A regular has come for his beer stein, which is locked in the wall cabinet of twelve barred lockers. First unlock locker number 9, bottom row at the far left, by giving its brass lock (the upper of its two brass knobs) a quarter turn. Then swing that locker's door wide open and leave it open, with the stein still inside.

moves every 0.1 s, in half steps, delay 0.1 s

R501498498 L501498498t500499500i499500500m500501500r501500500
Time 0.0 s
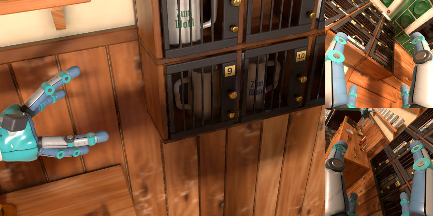C532 R633568386401507513513499599126t500427623i572500623m500572623r428500623e694628344 L467572365579507561560506420126t500573623i573500623m500427623r427500623e448612281

L505500503499500495500t500491500i491500500m500509500r509500500
L515504511497500485500t500488500i488500500m500512500r512500500
L527508518494500474500t500489500i489500500m500511500r511500500
L533512523493500464500t500492500i489500500m500511500r511500500
L535514527493500459500t500494500i489500500m500511500r511500500
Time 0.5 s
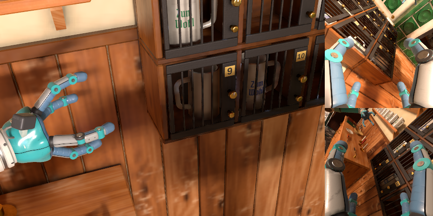C532 R634568386401507513513499599126t500427623i572500623m500572623r428500623e694628344 L472574369579495561560491421104t500559623i559500623m500441623r441500623e452618282

L538514526493498459500t500495500i489500500m500511500r511500500
L540514527492498458500t500495500i489500500m500511500r511500500
L540516527490498457500t500494500i489500500m500511500r511500500
L539516529490496457500t500492500i489500500m500511500r511500500
L540514530489496459500t500491500i488500500m500512500r512500500
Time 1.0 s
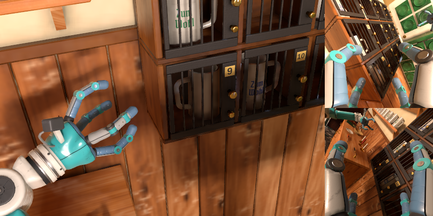C532 R634568386401507513513499599126t500427623i572500623m500572623r428500623e694628344 L482578377571470564552461424079t500550624i543500624m500457624r457500624e464631284

L543514529488496461500t500491500i488500500m500512500r512500500
L543514529485494462500t500491500i495500500m500505500r505500500
L543516529485494462500t500488500i494500500m500506500r506500500
L543516529485494462500t500488500
L543516529483494461500t500493498i485500496m500515496r515500496
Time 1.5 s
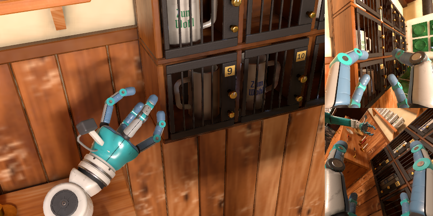C532 R634568386401507513513499599126t500427623i572500623m500572623r428500623e694628344 L494582386553456572536435434051t500534624i531500624m500469624r469500624e476640285

L545516530483496461500t500496500i498500500m500502500r502500500
L547518531485496462500t500498500i501500500m500499500r499500500
L549520531485496462500
L552522530483496461500
L555524532483498461500
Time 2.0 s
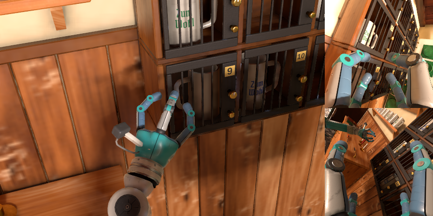C532 R634568386401507513513499599126t500427623i572500623m500572623r428500623e694628344 L507588395533452581510416446044t500529623i529500623m500471623r471500623e485644286

L558524536485498462500
L561526538483496461500
L563526539482496462500
L561528538479496465500
L563524539476494465500e522488545
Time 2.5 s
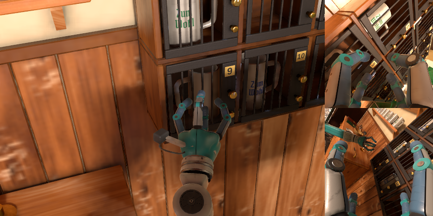C532 R634568386401507513513499599126t500427623i572500623m500572623r428500623e694628344 L523596405513458590479410461045t500529623i529500623m500471623r471500623e491643295

L561522538471492470500e535488548
L559520534467490474500e536486550
L554518531465490477500
L547516527467492481500
L538510522470494485500
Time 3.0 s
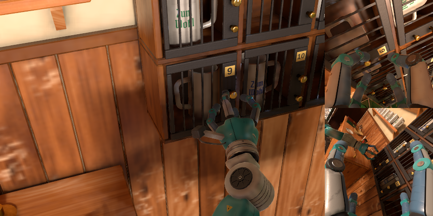C532 R634568386401507513513499599126t500427623i572500623m500572623r428500623e694628344 L538603415498485599460410485045t500529623i529500623m500471623r471500623e501639308

L529506514475496491500
L522504510481498494500
L510500506489498496500
L503496502
hold
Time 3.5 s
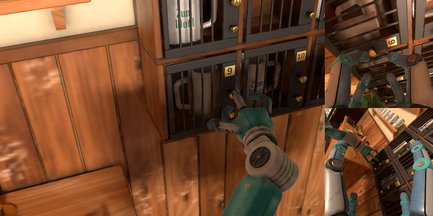C532 R634568386401507513513499599126t500427623i572500623m500572623r428500623e694628344 L543604418495500600455411498045t500529623i529500623m500471623r471500623e506636313

hold
hold
hold
L499496497
L500494496
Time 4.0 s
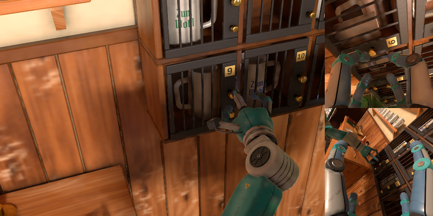C532 R634568386401507513513499599126t500427623i572500623m500572623r428500623e694628344 L543604418495500600455411498045t500529623i529500623m500471623r471500623e506636313

hold
hold
L499498502t500499500i499500500m500501500r501500500
L494504515t500497499i496500499m500504499r504500499
L487512531t500493498i491500497m500509497r509500497
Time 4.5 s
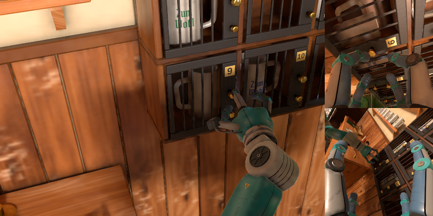C532 R634568386401507513513499599126t500427623i572500623m500572623r428500623e694628344 L543604419495500600455411498043t500528623i528500623m500472623r472500623e506636314

L483514546t500498499i497500499m500503499r503500499
L483514553t500495499i493500498m500507498r507500498
L490508550t500500501i500500501m500500501r500500501
L495502541t500496499i494500499m500506499r506500499
L497498529t500501500i501500501m500499501r499500501
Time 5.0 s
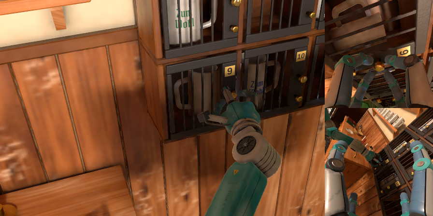C532 R634568386401507513513499599126t500427623i572500623m500572623r428500623e694628344 L539608433495500600455411498029t500522622i521500621m500479621r479500621e506631320

L498498520t500495498i494500498m500506498r506500498
L498500511t500492497i489500495m500511495r512500495
L500498504t500489496i485500493m500515493r516500493
L499498502t500493497i490500495m500511495r513500494
Lt500508504i511500506m500493504r495500503
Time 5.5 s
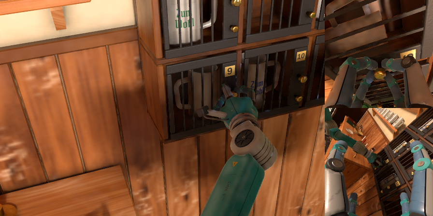C532 R634569386401507513513499599126t500427623i572500623m500572623r428500623e694628344 L539608435495500600455411498015t500513618i510500617m500485619r482500620e507629322

Li516500507m500490504r493500503
Lt500505504i512500506m500492504
Lt500498501i504500502m500497501r497500501
Li502500501
Lt500496500
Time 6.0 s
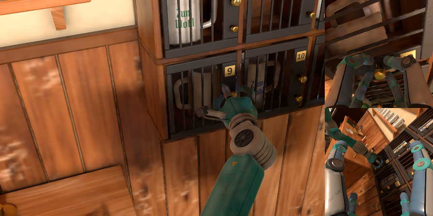C532 R634568386401507513513499599126t500427623i572500623m500572623r428500623e694628344 L539608435495500600455411498028t500519623i521500623m500477623r476500623e507629322

Lt500496501
Lt500496500
Lt500495500
Lt500495500
Lt500495500
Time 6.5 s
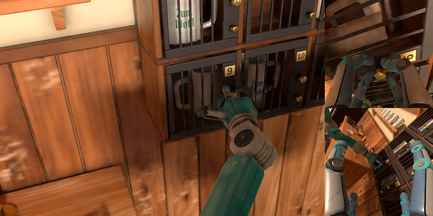C532 R634568386401507513513499599126t500427623i572500623m500572623r428500623e694628344 L539608435495500600455411498022t500512623i520500622m500477623r476500623e507629322

Lt500495500
Lt500495500
Lt500495500
Li501500501m500501500r502500500
Lt500494496i492500497m500510496r510500496
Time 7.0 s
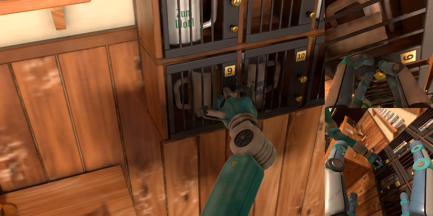C532 R634568386401507513513499599126t500427623i572500623m500572623r428500623e694628344 L539608435495500600455411498016t500507624i520500622m500477623r476500623e507629322

Lt500489492i484500493m500518492r518500492
Lt500485489i479500489m500521489r522500489
Lt500488491i486500492m500515492r516500492
Lt500488493i490500495m500514493r515500493
Lt500489494
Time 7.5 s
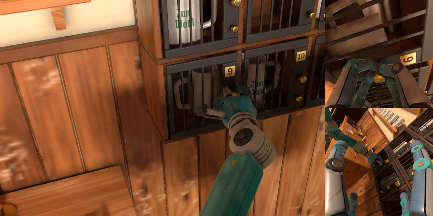C532 R633568386401507513513499599126t500427623i572500623m500572623r428500623e694628344 L539608436495500600455411497002t500502620i508500617m500487620r485500620e507628322

hold
Lm500514492
L502500497499502502500
L501498498498502515500
L503496499497500533500
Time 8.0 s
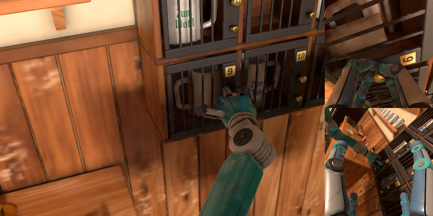C532 R634568386401507513513499599126t500427623i572500623m500572623r428500623e694628344 L539607436495500600459409498001t500502621i508500618m500487620r486500621e506628323

L504496500495500564500
L507496500493500593500
L508496498493500604500m501515491r513501492e453454526
L508498498493502609500
L508498498493502609500t500489492m501515492r513501492
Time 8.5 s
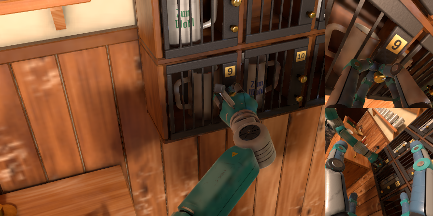C532 R634569386401507513513499599126t500427623i572500623m500572623r428500623e694628344 L540607436495500600540408502002t500502622i508500618m500487620r486500621e494617329

L508500498494500607500t500488491m501514492r513501492
L510500499494500603500m501514492r513501492
L509500501494502591500m501514492r511501494e479424529
L504500500496502555500m502515493r510501494e486436524
Lm502515493r509501495
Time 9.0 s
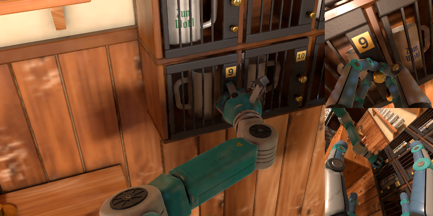C532 R634568386401507513513499599126t500427623i572500623m500572623r428500623e694628344 L541607436494500600595468506004t500503621i508500618m500486619r488500620e488599337

L502500501501502503500t500487491m502515493r509501495
Lm502515493r509502495
L501500498500504500500m503515493r509502495
L502498489500512500500t501486490m503515493r509502495e477486496
L504498477499520502500t501486490m503515493r509502495e459476490
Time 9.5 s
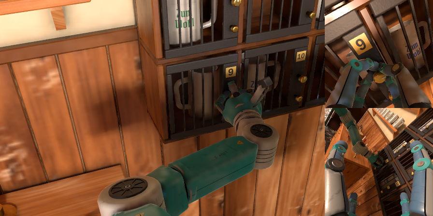C532 R634569386401507513513499599126t500427623i572500623m500572623r428500623e694628344 L541607435497500600595469503004t500503622i508500618m500486619r488500620e486597337

L504498461499528502500t501486490m503515493r509502495e445474483
L502498448498534503500t501486490m503515493r509502495e433484468
L499498442498538503500t501486490m504515493r509502495e428484461
L494498441500538504500t501486490m504515493r509502495e431488456
L490498441500536504500t501486490m504514493r509502495e435486453
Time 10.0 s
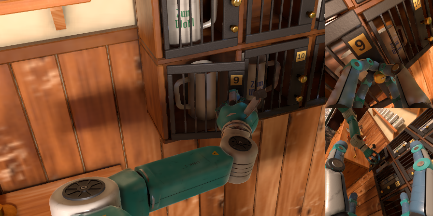C532 R634568386401507513513499599126t500427623i572500623m500572623r428500623e694628344 L541607422526503597593472476003t500503621i508500618m500486620r488500620e469592329

L486498441498536503500t501486490m504514493r508502495
L482498443500536504500t501486490m504515493r508502496
L478498446501536503500t501486490m504515493r508502496
L473496447501536503500t501486490m504515492r508502496
L469496450500536504500t501486490m505514492r508502496
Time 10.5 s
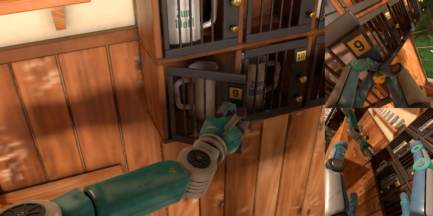C532 R634568386401507513513499599126t500427623i572500623m500572623r428500623e694628344 L536607407555505583582475448002t500502621i508500618m500486620r488500620e454589314

L465496452500536504500t501486490m505514492r508502496
L461498455500536504500t500489492m505515491r508502495
L458498457500536504500m505515492r508501496
L453500461500536504500t500490493m505515491r508501496
L451500465502534504500m505516491r507501496e499532469
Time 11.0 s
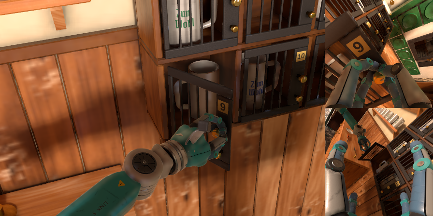C532 R634568386401507513513499599126t500427623i572500623m500572623r428500623e694628344 L526607395579509561561477424001t500501620i508500618m500486620r489500620e449601299

L451500469502534504500m506516491r507501496
L454498476501530503500m506516491
L460498482501526503500m506516490
L470498488501518503500m506516490
L482498492500512500500t500492495i493500496m504513493r505500498
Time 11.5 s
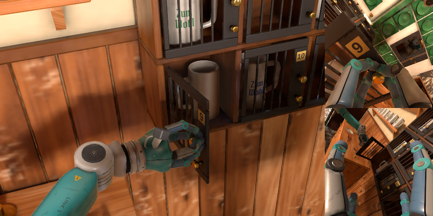C532 R634568386401507513513499599126t500427623i572500623m500572623r428500623e694628344 L514607389592511538539480410001t500501620i508500618m500486620r489500620e449602298

L490498494500506500500t500497498i498500499m502504498r502500499
L493498496t500501500i501500500m500499500r499500500
Lt500503500i502500500m500498500r498500500
Lt500504500i503500500m500497500r496500500
Lt500504500i503500500m500497500r496500500
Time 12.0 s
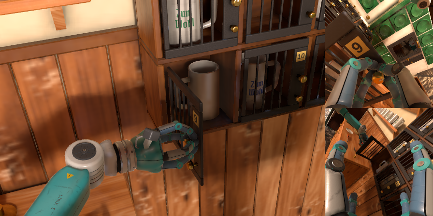C532 R634568386401507513513499599126t500427623i572500623m500572623r428500623e694628344 L513607388593511536538480410007t500504620i511500618m500483621r487500620e449602298

Lt500519502i515500503m500485501r484500502
Lt500522503i516500504m500485502r483500503
Lt500516502i510500503m500492501r491500502
Lt500512501i509500502m500493501r492500501
Lt500506500i508500502m500497501r497500501
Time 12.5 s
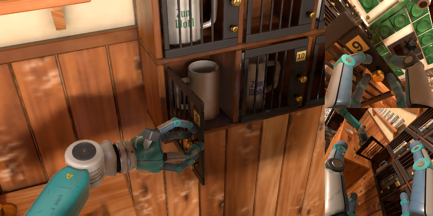C532 R634568386401507513513499599126t500427623i572500623m500572623r428500623e694628344 L513607388592511537538480410042t500526623i525500622m500470622r472500623e449602298

Li509500502m500500501r499500501
L498496496t500506500i512500501m500497500r496500500
L490496494t500505500i511500500m500498500
L475494488i504500500
L456488480i497500499
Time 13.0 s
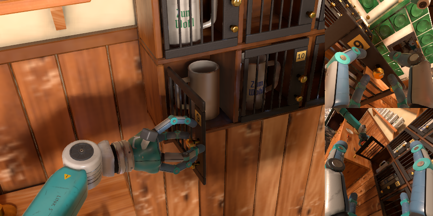C532 R634568386401507513513499599126t500427623i572500623m500572623r428500623e694628344 L510607387592511537538480410053t500534623i539500624m500467623r467500623e448602296

L443482474
L437478473i496500500
L443478474
L455480481
L470486488e492484491
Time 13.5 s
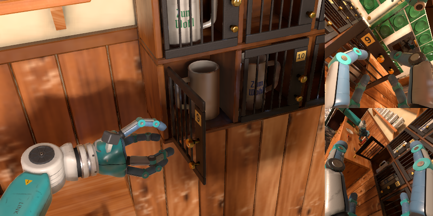C532 R634568386401507513513499599126t500427623i572500623m500572623r428500623e694628344 L495602381592511537538480410054t500534623i534500623m500466623r466500623e444598289

L488492493
hold
hold
hold
hold
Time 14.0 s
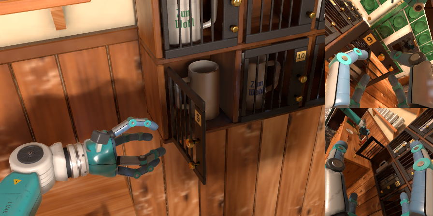C532 R634568386401507513513499599126t500427623i572500623m500572623r428500623e694628344 L493601380592510537538480410054t500534623i534500623m500466623r466500623e443597288

hold
hold
hold
hold
hold
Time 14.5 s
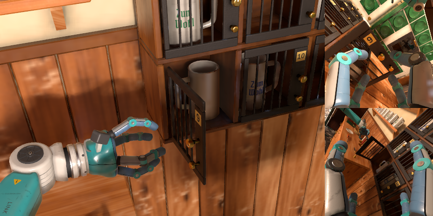C532 R634568386401507513513499599126t500427623i572500623m500572623r428500623e694628344 L493601380592510537538480410054t500534623i534500623m500466623r466500623e443597288

hold
hold
hold
hold
hold
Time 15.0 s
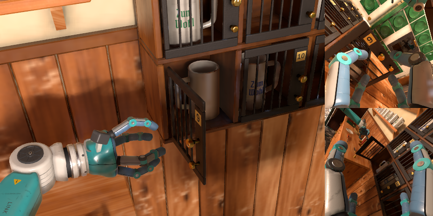C532 R634568386401507513513499599126t500427623i572500623m500572623r428500623e694628344 L493601380592510537538480410054t500534623i534500623m500466623r466500623e443597288

hold
hold
hold
hold
hold
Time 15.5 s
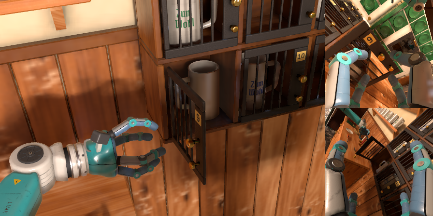C532 R634568386401507513513499599126t500427623i572500623m500572623r428500623e694628344 L493601380592510537538480410054t500534623i534500623m500466623r466500623e443597288

done
